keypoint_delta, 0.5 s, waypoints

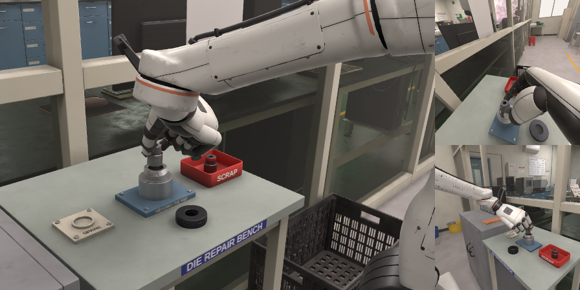R -101 336 826, -47 77 43, 67 0 74, 6, tips 21 47 177, 22 86 178, 9 63 89, -14 60 80, -31 60 73. Camera 453, 2 37 93, 100 -4 0

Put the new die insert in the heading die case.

R500510501504502503496502494t502517495i503484494m500500501r500500500l501500500
